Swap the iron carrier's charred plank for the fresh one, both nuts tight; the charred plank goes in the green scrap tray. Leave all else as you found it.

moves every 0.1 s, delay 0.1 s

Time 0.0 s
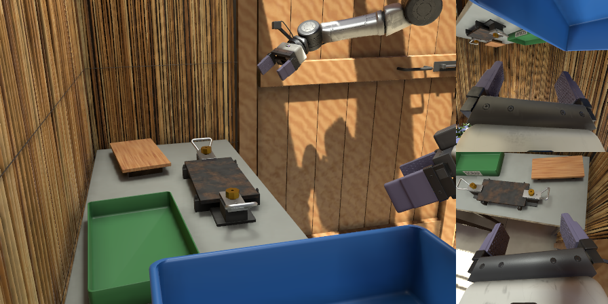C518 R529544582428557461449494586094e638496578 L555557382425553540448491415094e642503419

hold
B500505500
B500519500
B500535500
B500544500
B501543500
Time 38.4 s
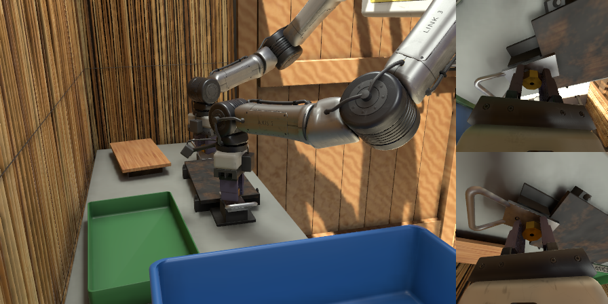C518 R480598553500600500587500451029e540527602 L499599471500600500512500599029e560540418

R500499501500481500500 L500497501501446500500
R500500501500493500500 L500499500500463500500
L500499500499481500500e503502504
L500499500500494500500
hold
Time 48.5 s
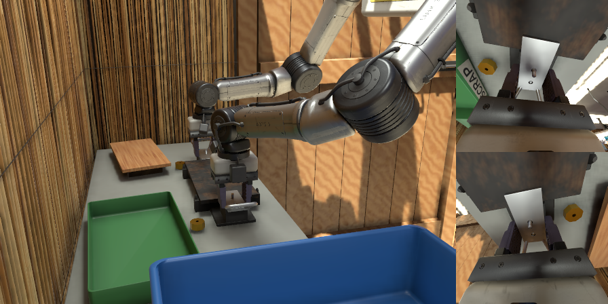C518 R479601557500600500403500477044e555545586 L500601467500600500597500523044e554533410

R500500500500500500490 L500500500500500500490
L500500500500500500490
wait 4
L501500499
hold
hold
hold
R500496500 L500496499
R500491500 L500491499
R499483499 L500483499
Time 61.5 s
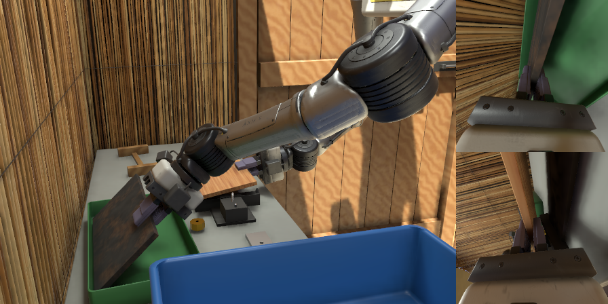C518 R502596505404516477516599504010e602555565 L457590421429567478564574521010e551521393

R499504500 L499503499
R499504500 L500501500500500500500
R499504500
R499502500500500499540
R498501499500500499540 L499500500
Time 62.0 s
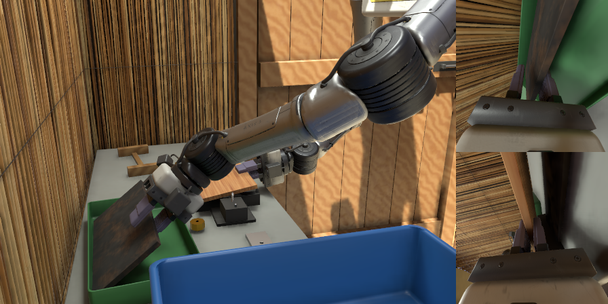C518 R502598505404516477515599504010e601555566 L457591421429567478564574520038e551521393

R498501499500500500540
R498501499500500500540
R498500500500500500540
R500500500500500500540
R501500500500500500534
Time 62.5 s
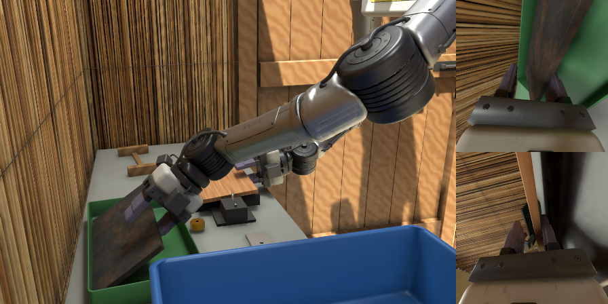C518 R502598505404516477515599504041e601555565 L457591421429567479564574520050e551521393

hold
hold
hold
hold
L501503500501500498500
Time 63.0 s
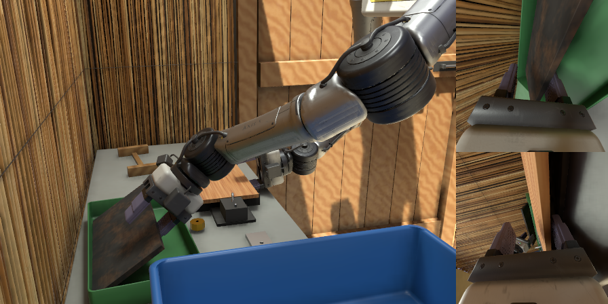C518 R502598505404516477516599504066e601555565 L457591421429567479564574520050e551521393

L503507501501500496500
L506512502501500494500
L508516502502499492500
L508518503503499491500
L507518502503500491500
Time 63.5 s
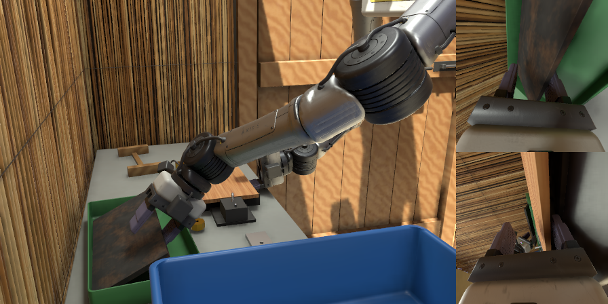C518 R502598505404516477516599504066e601555565 L460598422437575480572566523050e550522396

L506517502502500491500
L505516501502500492500
L505514502503500491500
L506511502503500490500
L506506502503500492500
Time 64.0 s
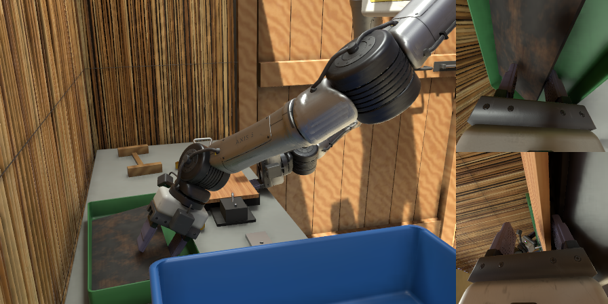C518 R502598505404516477516599504066e601555565 L463606423450585484581552526050e548522400

L505503502502500494500
hold
hold
hold
R505499502 L500497500500500499500
R511498503 L501494500
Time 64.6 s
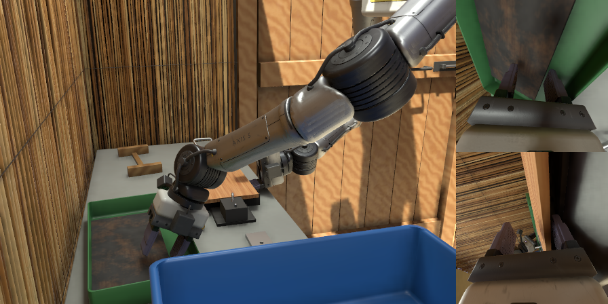C518 R502598505404516477516599504066e601555566 L464606423455588486584547527050e548522400

R521497505 L502488500501500499500
R526495505 L504484501501500498500e498490486
R522491504501500496500 L503483500
R513487502502500492500 L502486500500500498500
R508484501502500491500e541491468 L502488500
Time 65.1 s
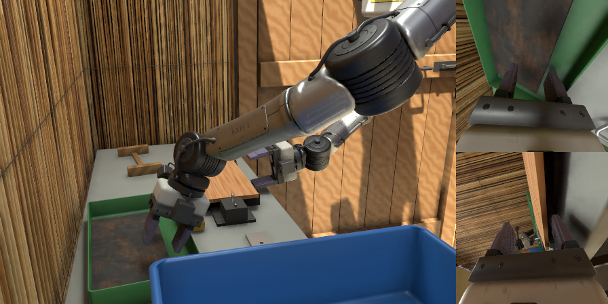C518 R512595508405520477519598505066e614552566 L466600424457589487585545527050e547518395

R508485502502500491500e537490467 L502488500500500498500
R505483504502501491500e519493489 L504489501501500498500
R499483506503501491500e494499522 L505489502501500498500
R496484507503500489500e475503543 L505489503501500498500
R497486507503499488500e468502546 L506488502501500498500
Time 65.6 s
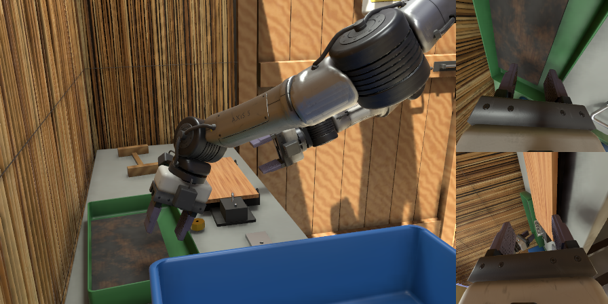C518 R514587509409536479535593508066e619550568 L468594424461591487587541527050e548515390

R498486506503499487500e469500538 L507489502501500497500
R492491519503500484500e465497540 L516490502501501495500
R482497539504500481500 L526491506502502492500
R475502554505500480500 L535495509503502490500
R473505558505500480492 L538499510503502490508
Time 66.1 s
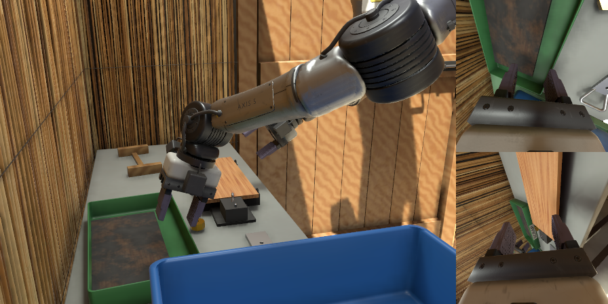C518 R509582521423561482560579514066e598547591 L476588426469595490591533527050e551512384

R474506557504500480500 L540502509502502490500
R474507557504500481500 L541502508502502490500
R474506557504500481500 L540501509503501490500
R474506557504500481500 L540501509503501490500
R475505556504501481500e464470526 L540502509502502491500e509500490
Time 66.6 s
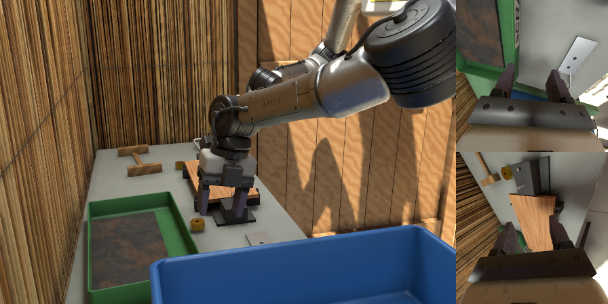C518 R495585551449585488583553520058e575531614 L497588431485599496595515526058e557513378

R475505557504501481500e467473519 L540503509502502492500
R476505557504500480500e468476513 L533507507502501493500
R475504557504500480500e468480507 L524513505502501494500
R477507553504500481500 L514517503501501495500
R480513547504500483500 L507518501
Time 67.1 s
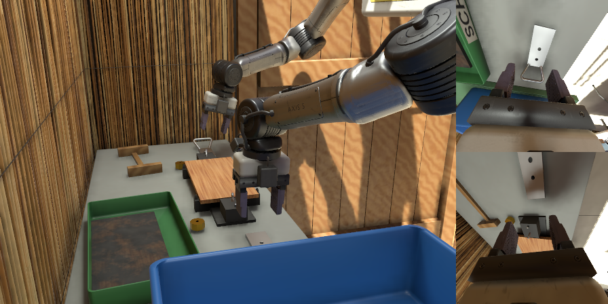C518 R481588580481598495595520523058e558520619 L513592435497600499597503523058e561515376

R488520531504500486500 L502516500501500498500
R495525514503500491500 L500514500
R500524502502500495500 L500510500
R501518500501500497500 L501507500
R500509500 L500504500
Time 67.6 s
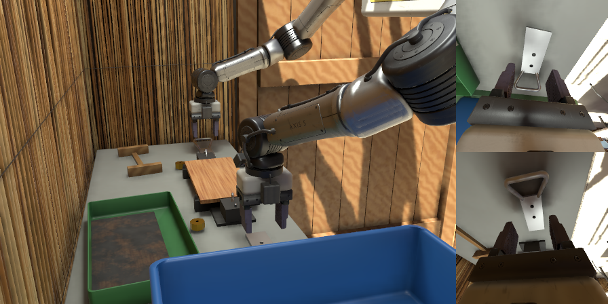C518 R477598591499600500597501523058e551524613 L514599435500600500597500523058e561518378

R500504500
hold
hold
hold
hold
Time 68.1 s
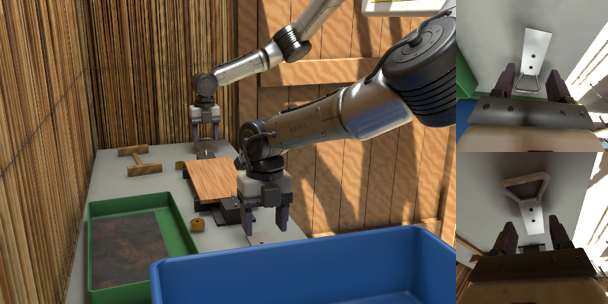C518 R477600592500600500597500523058e550524612 L514600435500600500597500523058e561518378

R500507500 L500507500
R500515499500501500500 L500515501
R501523498 L501523501500501500500
R501524499 L501524501
R500519499 L501519501
R500511500500500500460 L500511500500500500460
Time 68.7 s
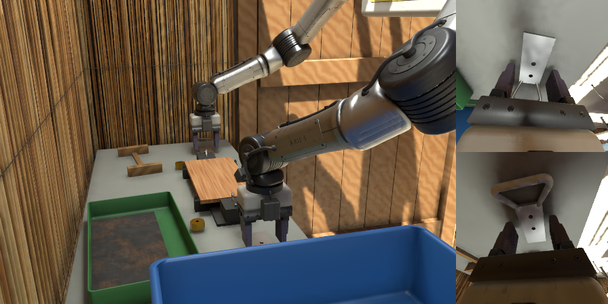C518 R477609591500600500597500522058e549528607 L514609435500600500597500522058e562523383

R500505500500500500460 L499505500500500500460
R500502500500500500460 L500502501500500500460
hold
L500500500500500500460
R500500500500500500460 L500500499500500500460
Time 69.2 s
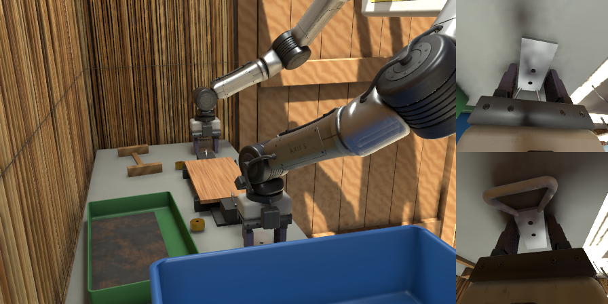C518 R477611591500600500597500522044e549529606 L514611435500600500597500522044e562523383

R500500500500500500490 L500500499500500500490
R500500500500500500490 L500500500500500500490
R500500500500500500490 L500500500500500500490
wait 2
R500492500 L500491500
R500481500 L500481500
R499464501 L498464500
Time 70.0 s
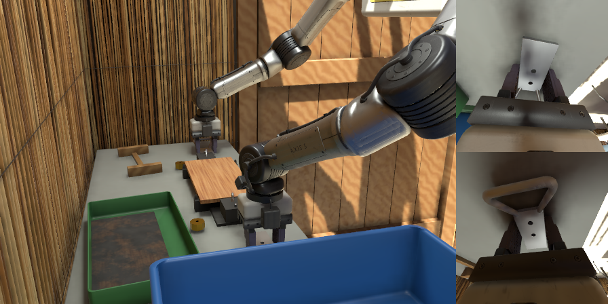C518 R478609591500600500597500522044e550528608 L515609435500600500598500522044e562522382

R498452498 L497453503
R499451485 L492452514e487481494
R500460469 L487461528e479487509
R501477454 L481476543e472498527
R501490446 L478490551e471506540
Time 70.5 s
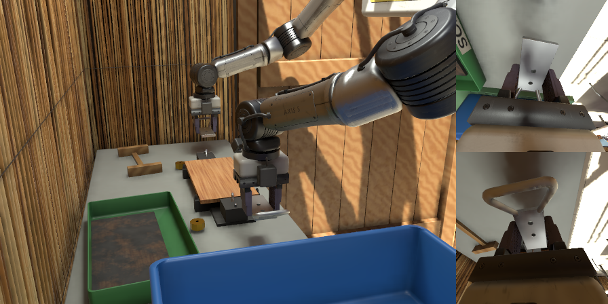C518 R478589583500600500597500522044e550522613 L511589443500600500597500522044e555515382

R502498441 L477498555e471508548
R501500444 L478500552
R501505460 L484505537
R501510479 L491510520
R501511493 L498511506
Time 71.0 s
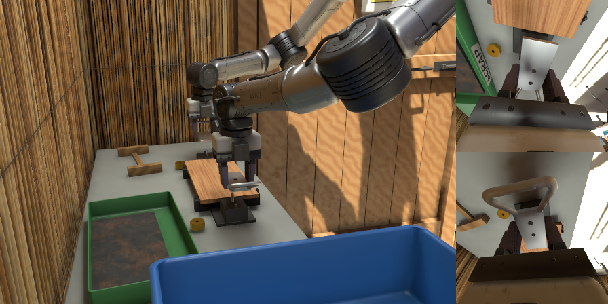C518 R479589558500600500597500522044e546530602 L501589466500600500597500522044e544519403

R500509498 L500508502
R499506500 L499506499
R499506501 L499506500
R500504501 L500504500
R500502501 L500502500
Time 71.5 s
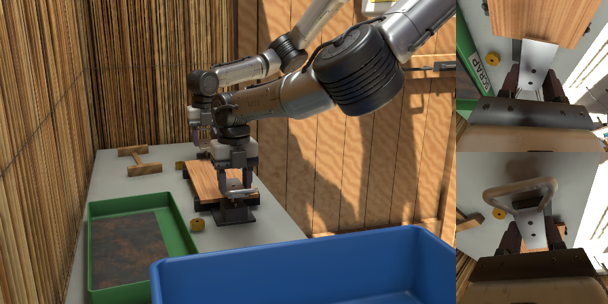C518 R479594557500600500597500522044e546532601 L500594467500600500597500522044e545521404

hold
R499500500 L499500500
hold
hold
R500499500
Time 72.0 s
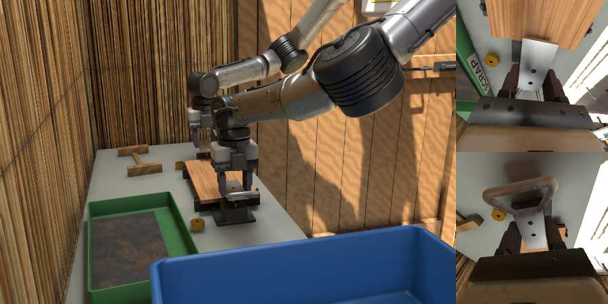C518 R479595557500600500597500522044e546532601 L500595467500600500597500522044e545521404

R500500499500499500500 L499500501
R500503499 L499503501
R500505499 L499506501
R500507500 L499508501499499500500
R500509500 L499509500
R500509500 L500509500
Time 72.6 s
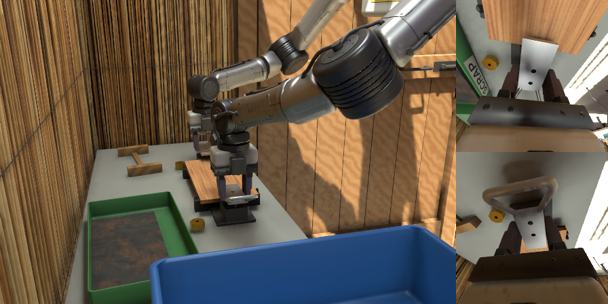C518 R479598556500600500597500523044e546533599 L500598468500600499597500523044e545523407

R500508500 L500508499
R499506500 L500505500
R499504500500500500512 L499504500500500500512
L499502500
R500501500 L500501500
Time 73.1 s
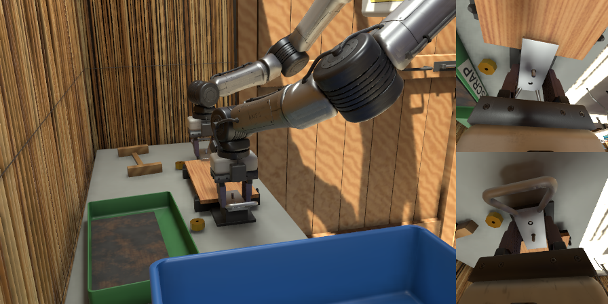C518 R479601556500600500597500523044e546534598 L500601468500600500597500523044e546524408

hold
hold
hold
hold
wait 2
R500493500 L500492500
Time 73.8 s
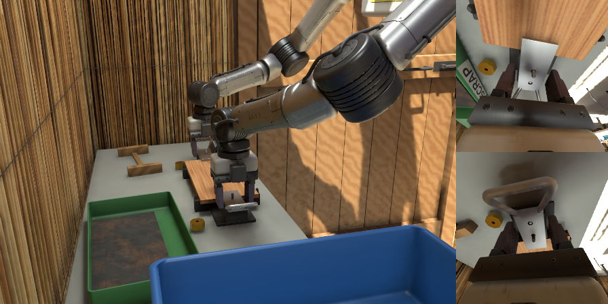C518 R479601556500600500597500523056e546534598 L500601468500600499597500523056e546524408

R499485500500499500500 L499484500500499500500
R494476499500492500500 L493475497500489500500
R488472498500482500500 L486473493500477500500
R480480497500470500500 L478481489500464500500e497495497
R474492496500460500500 L474493488500455500500e498500504
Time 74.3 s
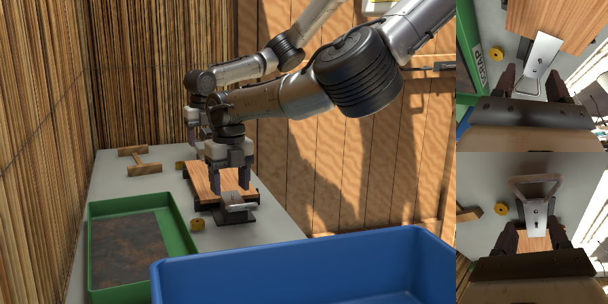C518 R475591556500600500589500546056e541529600 L495591465500600500586500551056e545521405

R471499495500455500500 L472499487500451500500e499503509
R471500496500453500490 L472500487500450501490e499504511
R474503497500453500500 L473502487500450501500e499504513
R479508497500454500500 L478506489500451500500e499505515
R488515498500455500500 L486515492500452500500e502508516
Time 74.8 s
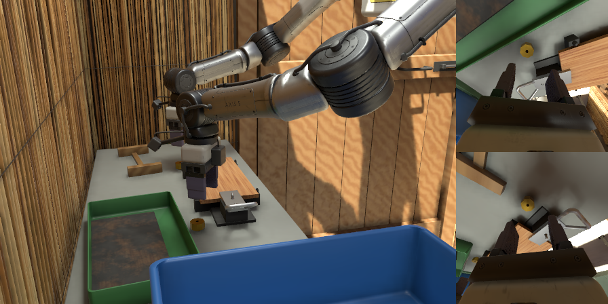C518 R461592554500600500527500596046e529524593 L481592458500600500515500599052e544523411

R495520499500458500500 L493521496500454501500e504511517
R499518500500468500500 L498520499500464501500e505510514
R500513500500479500500 L500514501500476500500e503507510
R500506500500490501500 L500507500499488500500
L500502500
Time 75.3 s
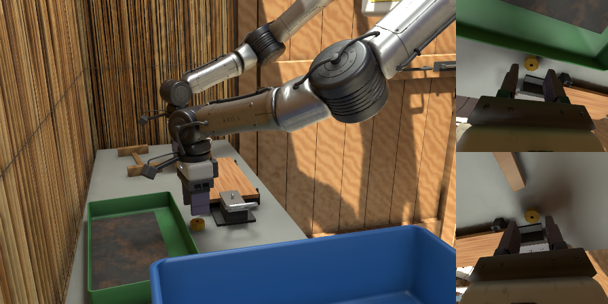C518 R459600553500600500478500597046e526524590 L479600457500600500460500592046e545527417

R500500500500500500500
hold
hold
R500507500500500500497 L500507500501501500497
R501514501500500500497 L501515500501500500497
